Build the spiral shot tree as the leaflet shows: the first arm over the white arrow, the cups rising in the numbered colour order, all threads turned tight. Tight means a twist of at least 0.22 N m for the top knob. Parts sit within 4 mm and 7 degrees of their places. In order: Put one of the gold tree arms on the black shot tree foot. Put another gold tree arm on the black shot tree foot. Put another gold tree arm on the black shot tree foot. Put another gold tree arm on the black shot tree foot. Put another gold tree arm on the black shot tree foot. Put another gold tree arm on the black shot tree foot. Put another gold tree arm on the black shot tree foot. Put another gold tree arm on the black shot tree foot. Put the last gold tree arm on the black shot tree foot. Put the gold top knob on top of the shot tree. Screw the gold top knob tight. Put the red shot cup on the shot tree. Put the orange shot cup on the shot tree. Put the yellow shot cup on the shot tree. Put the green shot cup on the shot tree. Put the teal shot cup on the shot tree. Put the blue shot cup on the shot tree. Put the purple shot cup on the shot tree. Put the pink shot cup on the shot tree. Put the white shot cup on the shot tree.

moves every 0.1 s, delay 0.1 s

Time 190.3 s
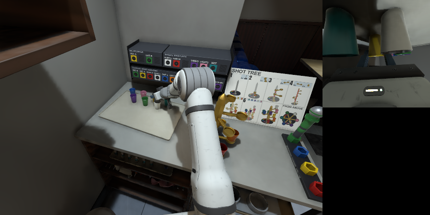C540 R490642456450557565421501439043e528555343 E494539

hold
R500493500
R500486500
R501473497
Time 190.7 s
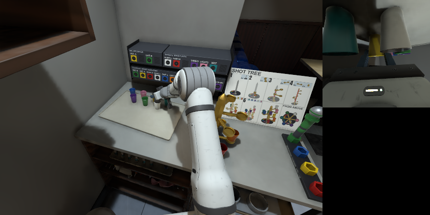C540 R490639456450557565421501439043e528554342 E494539

R501464493500499500500
R503462483500496500500
R506467472500494500500
R511473457500490500500
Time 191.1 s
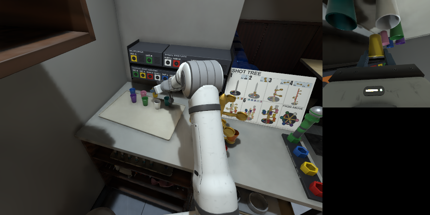C540 R491625449447557563424501435043e530545334 E494539

R514475446499488500500
R519475442499486500500
R522474444500486500500
R528469451500487500500
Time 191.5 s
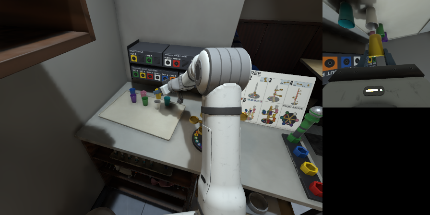C540 R499615427437557553437501423043e536533318 E494539

R533463459500488500500
R540460469499491500500
R546461478499494500500
R553464487
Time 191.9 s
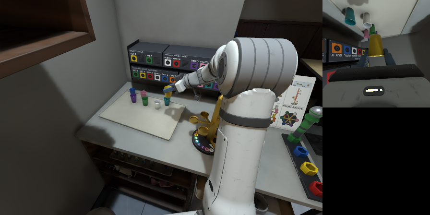C540 R515599413431557544447501415043e543526305 E494539

R558469492
R562477495500502500500
R564485497500504500500
R566491498500506500500
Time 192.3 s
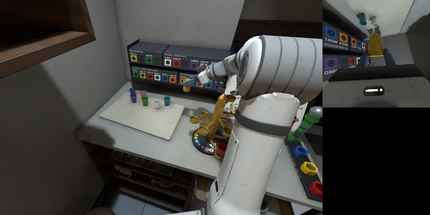C540 R539589410432557545445501416043e550526302 E494539

R566496498500506500500
R566501497500506500500
R566505496500505500500
R565510495
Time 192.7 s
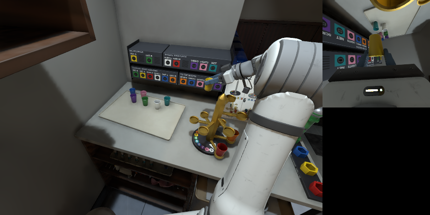C540 R563589409435557550440501420043e557527303 E494539

R562515493
R554522489500497499500
R545527485500491499500
R529532480500484500500
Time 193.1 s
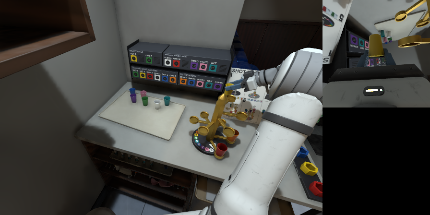C540 R590597405433558547443501418043e573535310 E494539

R514536476500478500500
R496539471500472500500
R483540469500470500500
R474534472500474500500
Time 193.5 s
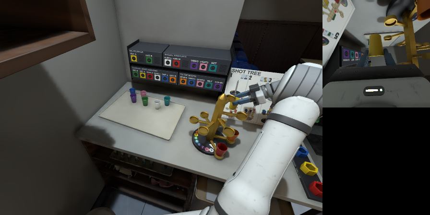C540 R590613393421558520476501403043e581544317 E494539

R471525476500480500500
R475513483500488500500
R483506490
R492502496500498499500
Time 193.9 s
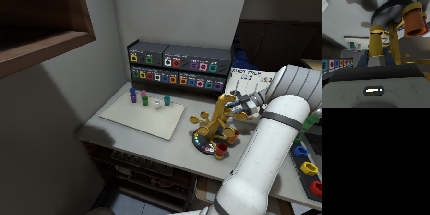C540 R581620386418557504496501400043e578544319 E494539

hold
R500500500
hold
hold
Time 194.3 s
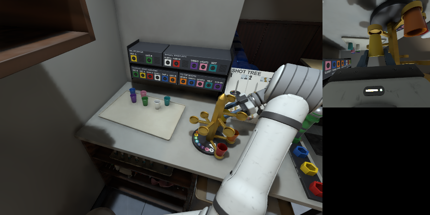C540 R580621386419558504497501400043e578544319 E494539

R500502500500500501500
R501506500500500502500
R501509500
R500511500500500501500
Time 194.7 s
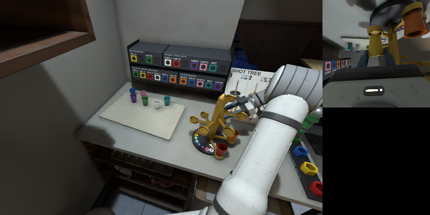C540 R580622386418557504496501400043e579545319 E494539

R500509500500500501500
R500506500
hold
hold
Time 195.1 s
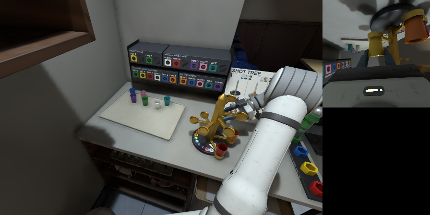C540 R580625386417556504496501400043e580546321 E494539

R500500500500500500510
R500500500500500500509
hold
hold
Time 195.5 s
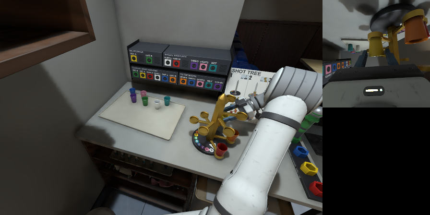C540 R580626386417556504496501400052e580546321 E494539

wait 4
R506498499
R512496499500501500500
R522491500500502499500
R529484503499505496503
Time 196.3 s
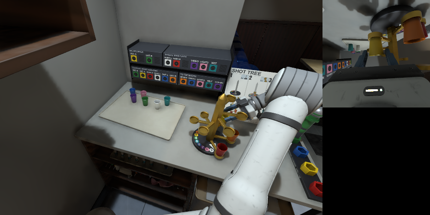C540 R583624386417556504496501400052e582547320 E494539

R533472509498512491500
R532461515498520486500
R526453521495526481500
R519452524493530479500
